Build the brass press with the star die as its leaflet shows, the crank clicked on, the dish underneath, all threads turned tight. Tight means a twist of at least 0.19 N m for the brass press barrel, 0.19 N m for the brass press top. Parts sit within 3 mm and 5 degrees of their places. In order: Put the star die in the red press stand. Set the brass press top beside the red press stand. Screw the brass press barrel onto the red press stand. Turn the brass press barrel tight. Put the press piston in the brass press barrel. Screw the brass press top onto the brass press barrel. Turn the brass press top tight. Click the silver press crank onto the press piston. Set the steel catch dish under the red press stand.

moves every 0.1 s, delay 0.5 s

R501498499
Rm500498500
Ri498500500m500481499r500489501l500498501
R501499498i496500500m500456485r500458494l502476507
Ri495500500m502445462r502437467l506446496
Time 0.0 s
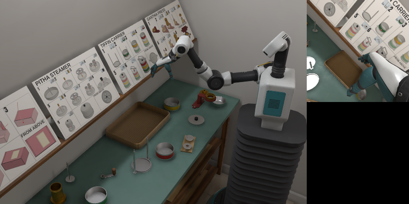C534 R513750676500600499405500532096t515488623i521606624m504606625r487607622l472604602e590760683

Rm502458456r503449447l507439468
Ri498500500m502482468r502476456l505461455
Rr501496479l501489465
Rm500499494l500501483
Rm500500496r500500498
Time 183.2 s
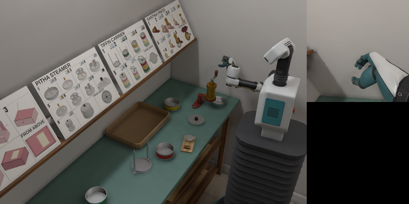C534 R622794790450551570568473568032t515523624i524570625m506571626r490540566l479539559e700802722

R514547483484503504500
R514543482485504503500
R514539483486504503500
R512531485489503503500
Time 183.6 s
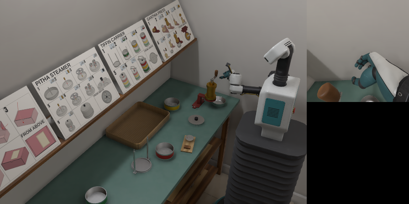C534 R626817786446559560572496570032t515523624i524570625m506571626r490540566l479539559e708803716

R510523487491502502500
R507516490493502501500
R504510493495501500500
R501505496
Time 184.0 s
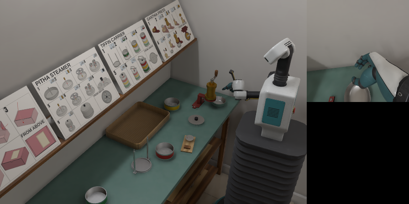C534 R632837778444567548575516565032t515523624i524570625m506571626r490540566l479539559e714804711

hold
hold
hold
hold
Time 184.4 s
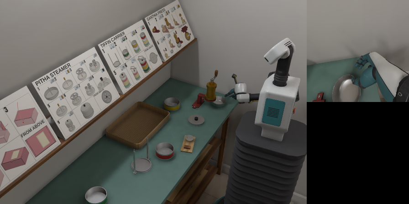C534 R637847773443571542576526559032t515523624i524570625m506571626r490540566l479539559e718802709

R500499499
hold
R499499499
hold
R499499499500501500500
hold
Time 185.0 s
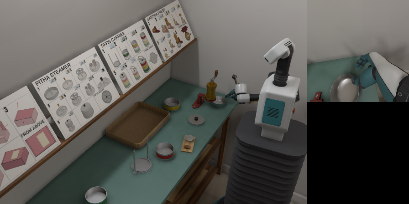C534 R637848773443572541576527559032t515523624i524570625m506571626r490540566l479539559e718802709

hold
hold
hold
R498499500
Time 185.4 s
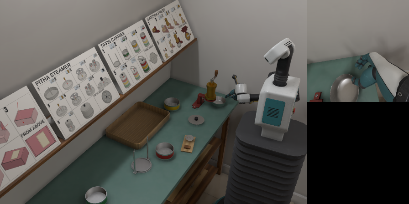C534 R637848773443572541576527559032t515523624i524570625m506571626r490540566l479539559e719802709

hold
R498499500
hold
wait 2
R492504502t500502500i500499500m500498499
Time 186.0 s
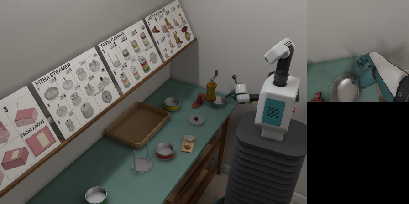C534 R637848773444572541577527558032t515523624i524570625m506571626r490540566l479539559e718803708

R486510505500499500500t501509498i499496499m500495498r500500499l500501499
R484512506t500503500i500499500m500498500r499500500l500501500
R486512505t501510498i500495499m500495499r500500498l500501499
R488511505t499499501i500500501m500500501r500500501l500500501
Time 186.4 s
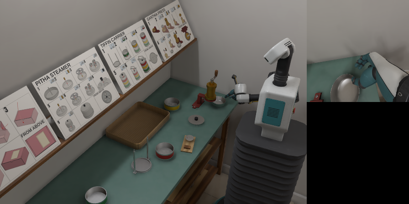C534 R637849773444572541577527558032t515523624i524570625m506571626r490540566l479539559e718803708

R491508504t500508498i500495499m500495499r500500499l500500499
R495504502t499499500i500500501m501500500r500500501l500499501
Rt500496501m501501500
Rm500502501r500500501
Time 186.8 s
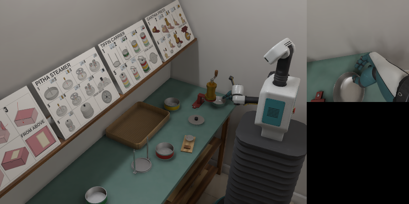C534 R632853775443572541576527559024t516528623i523568625m506568625r490540565l479539559e711811704

hold
hold
hold
Rt500505500i500494500m500495500
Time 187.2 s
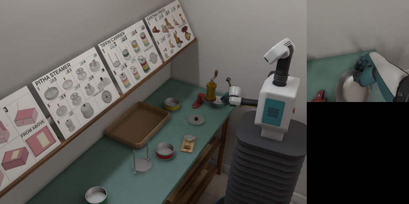C534 R629857777443572541576527559017t515533623i523565625m506565624r490540565l478539559e705816701

hold
Ri500494500m500495500
Rt500504500i500493499m500495500
Rt500503500i500494499m500495500
Rt500504500i500494500m500495500
Rt499504500i500496500m500495500
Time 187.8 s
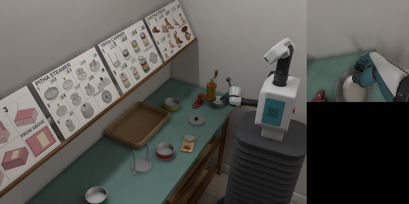C534 R629856777443572541576527559022t515528624i524565626m506565625r490540566l478539559e705816700

Rt499504500i500496500m500495500
Rt500504500i500497500m500495500
Rt500501500i500499500m500499500
Rt502513495i498494497m500495496r500500499l501501499
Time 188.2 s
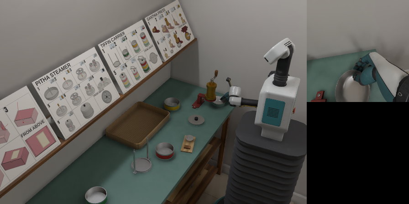C534 R629856777443572541576527559008t516534624i524556625m506559625r490540566l478539559e705816700

Rt503526488i497488494m499489493r500500497l501501497
Rt505533482i496484492m499485490
Rt504531483r500500497l501500497
R499495499500499500500t505531484i496484492m499484491r500500497l500500498
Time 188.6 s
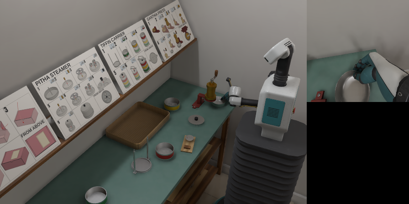C534 R629856777443572541576527559001t515537625i524552626m506554626r490540566l478539559e705816700

R498491498500497500500i499481491m501485492l500500498
R495490497500493500500r500500497l500500498
R491493495500488500500i497483492l500501498
R489496494500485500500r500501497l500501498
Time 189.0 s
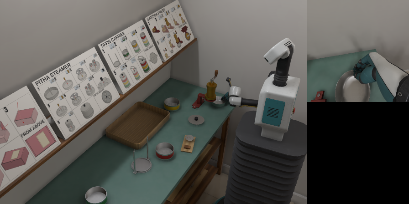C534 R629857777443572541576527559000t515540623i523551625m505553625r490540563l479540557e705816700

R489498493500484500500
R488498493500483500500r500501498l500501498
R488498494500482500500
R487498493500483500500
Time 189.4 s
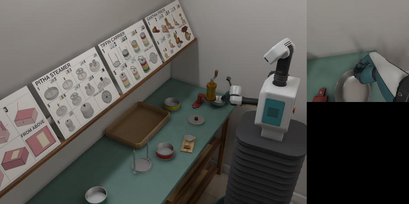C534 R628854776441572538573527563000t515540623i522551625m506552625r490540560l479540555e707814702

R487500490500485500500t504530485r500501499
R488503488500489500500
R490506487
R493505489r499501499
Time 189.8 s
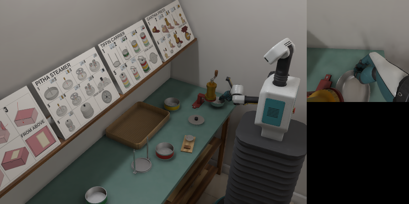C534 R623854773434572523556527578000t514540623i522552625m505552625r490541558l478541552e711810705

hold
R499500498
hold
hold
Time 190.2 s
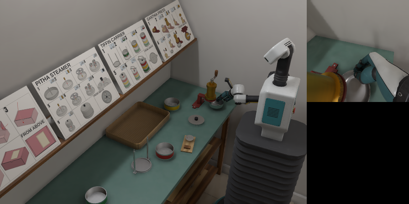C534 R618854769431572508538527589000t514540623i522552625m505552625r490542556l478541551e713809706

hold
R499498499
hold
hold
